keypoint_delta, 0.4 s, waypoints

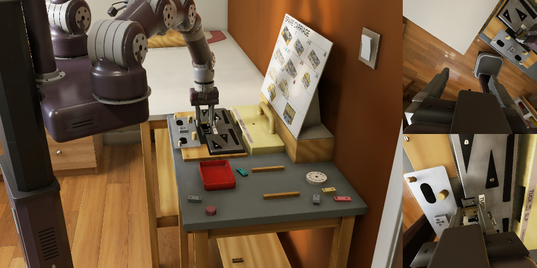R 2 648 1397, 0 100 1, 99 0 13, 35. L -233 409 1529, 0 100 0, 52 0 -85, 94. Base. Camera 688, -1 45 90, 100 1 0

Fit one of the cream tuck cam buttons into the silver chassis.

R500502500509500500492500498 L500500500
